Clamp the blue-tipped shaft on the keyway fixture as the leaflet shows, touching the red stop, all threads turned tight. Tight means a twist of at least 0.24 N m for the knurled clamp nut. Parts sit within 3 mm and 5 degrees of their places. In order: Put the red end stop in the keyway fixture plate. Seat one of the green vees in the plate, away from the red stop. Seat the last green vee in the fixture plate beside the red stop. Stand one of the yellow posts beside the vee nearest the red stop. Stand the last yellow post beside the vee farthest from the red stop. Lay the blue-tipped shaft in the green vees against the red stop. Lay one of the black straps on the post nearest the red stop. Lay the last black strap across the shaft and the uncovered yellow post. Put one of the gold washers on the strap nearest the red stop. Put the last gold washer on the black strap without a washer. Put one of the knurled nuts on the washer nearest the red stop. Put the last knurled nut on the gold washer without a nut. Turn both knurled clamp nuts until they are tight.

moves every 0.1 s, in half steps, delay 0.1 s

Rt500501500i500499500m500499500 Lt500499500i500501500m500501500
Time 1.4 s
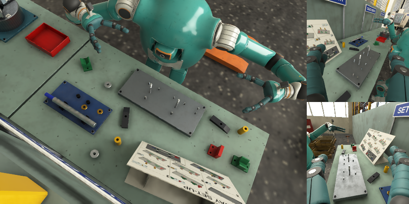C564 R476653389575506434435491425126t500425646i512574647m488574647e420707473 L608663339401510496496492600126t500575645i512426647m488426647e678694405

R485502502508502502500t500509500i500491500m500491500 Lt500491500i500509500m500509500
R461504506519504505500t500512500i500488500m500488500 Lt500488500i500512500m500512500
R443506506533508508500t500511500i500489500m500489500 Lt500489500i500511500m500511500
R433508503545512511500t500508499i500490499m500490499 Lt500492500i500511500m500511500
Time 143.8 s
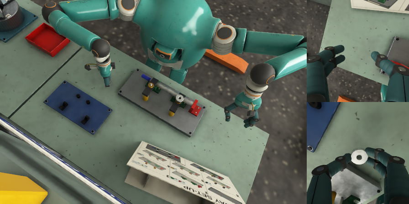C564 R467707376498600494477506597026t500479644i512523646m488523646e411659426 L608682317504593464404514525055t500537646i512464647m488465646e669636378

R541412500458476512500
R559426497461472508500
R581430490474468504500e527470435
R601440485490464499500e546474400
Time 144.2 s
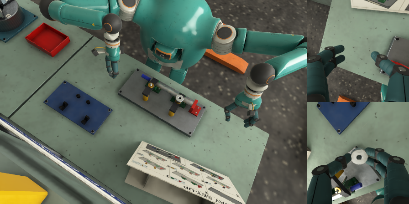C564 R480690374497594467457528586026t500480644i512523646m488523646e414652420 L608682317504593464404514525055t500537646i512464647m488465646e669636378

R612454483499462498500e562480388
R612470483513464499500e575480385
R599486484532470502500e582472397
R593502483544474507500e595472405
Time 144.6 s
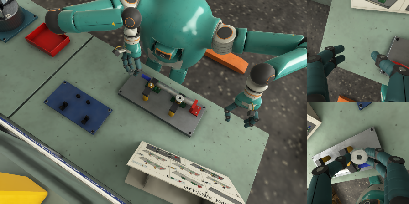C564 R503683371504597477437520575026t500480644i512523646m488523646e430646396 L608682317504593464404514525055t500537646i512464647m488465646e669636378

R598516482543476509500e609488406
R589528484533478508500e596506424
R562536491517484504500
R532530496
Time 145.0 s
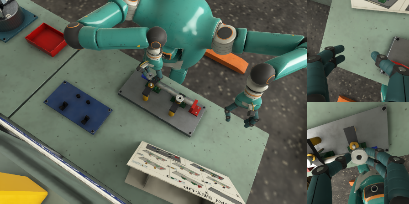C564 R521688369499600501425498566026t500479644i512523646m488523646e449646380 L608682317504593464404514525055t500537646i512464647m488465646e669636378

R510516501500498498500
hold
hold
hold
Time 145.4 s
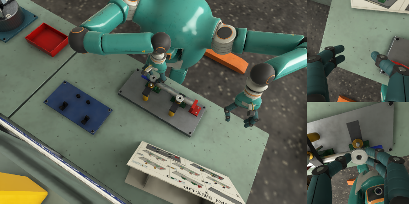C564 R522690369499600502425498566026t500479644i512523646m488523646e450648379 L608682317504593464404514525055t500537646i512464647m488465646e669636378

R499500498
R497504495
R496506493
R494506490
R494506492
